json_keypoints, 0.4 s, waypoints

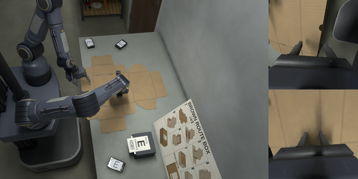R 516 -49 37, -3 26 -96, 100 1 -2, 40. L 321 74 36, 34 0 -94, -94 0 -34, 75. Base. Camera 341 -722 1177, 21 51 -84, 97 -22 12
{"right": {"points": [518.8, -80.4, 152.3, 485.6, -49.2, 37.3, 545.6, -48.5, 35.8]}, "left": {"points": [279.7, 74.4, 148.9, 275.9, 74.3, 19.9, 365.6, 74.4, 52.5]}, "base": [0.0, 0.0, 0.000]}

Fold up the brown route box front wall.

{"right": {"points": [519.6, -80.7, 144.7, 486.7, -50.0, 29.5, 546.7, -50.0, 27.9]}, "left": {"points": [279.7, 74.2, 148.5, 275.8, 74.1, 19.4, 365.5, 74.2, 52.0]}, "base": [0.1, 0.0, 0.000]}
